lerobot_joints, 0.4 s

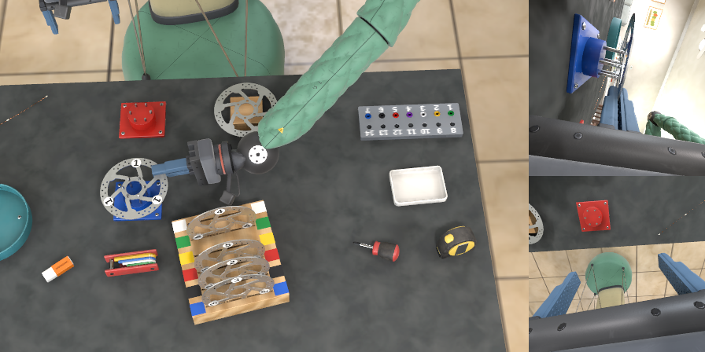R joints 104 58 -88 126 -76 97 -111, 598 -233 1083, 0 0 -100, 0 -100 0, 110. L joints 85 25 -110 84 25 36 144, 833 -150 865, -3 -100 -7, 0 -7 100, 2. Torso joints 597. Camera 1709 -45 2391, -47 6 -88, 18 98 -3
{"right_j1.pos": 104.4, "right_j2.pos": 57.9, "right_j3.pos": -87.7, "right_j4.pos": 126.3, "right_j5.pos": -75.7, "right_j6.pos": 97.0, "right_j7.pos": -110.6, "right_grip.pos": 100, "left_j1.pos": 84.5, "left_j2.pos": 24.9, "left_j3.pos": -110.5, "left_j4.pos": 83.8, "left_j5.pos": 24.6, "left_j6.pos": 35.9, "left_j7.pos": 144.5, "left_grip.pos": 1, "t1.pos": 596.8}

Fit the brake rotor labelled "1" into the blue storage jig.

{"right_j1.pos": 104.4, "right_j2.pos": 57.9, "right_j3.pos": -87.7, "right_j4.pos": 126.3, "right_j5.pos": -75.7, "right_j6.pos": 97.0, "right_j7.pos": -110.6, "right_grip.pos": 100, "left_j1.pos": 84.0, "left_j2.pos": 24.7, "left_j3.pos": -110.5, "left_j4.pos": 83.3, "left_j5.pos": 24.5, "left_j6.pos": 36.1, "left_j7.pos": 144.2, "left_grip.pos": 12, "t1.pos": 596.8}
